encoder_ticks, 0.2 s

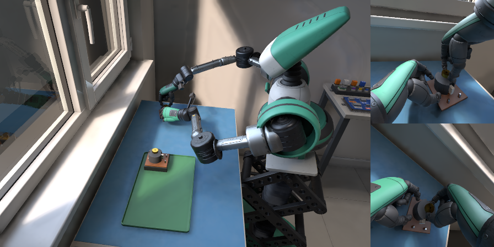R joints 94 52 -97 91 65 -48 37, 621 -218 58, 0 -1 -100, 98 22 0, 8, tips 14 30 124, 16 64 125, 6 44 67, -10 41 58, -21 40 53. L joints 69 4 -90 74 -6 -54 133, 604 -181 26, 41 -60 -69, -91 -33 -25, 24, tips 16 -20 124, 15 -74 126, 6 -44 74, -10 -40 66, -21 -39 60. Torso joints 220. Base. Camera 194 963 835, 21 -79 -58, -96 -29 4
3120,2640,942,3080,2790,1505,2464,8,14,30,124,16,64,125,6,44,67,-10,41,58,-21,40,53,2835,2093,1027,2892,1982,1436,3556,24,16,-20,124,15,-74,126,6,-44,74,-10,-40,66,-21,-39,60,220,0,0,2048

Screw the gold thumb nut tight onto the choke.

3112,2583,952,3093,2628,1323,2839,0,18,41,121,17,54,122,6,44,65,-10,41,58,-21,41,52,2829,2084,1019,2872,1972,1441,3559,36,1,-8,123,15,-74,126,6,-44,74,-10,-40,65,-21,-39,60,220,0,0,2048
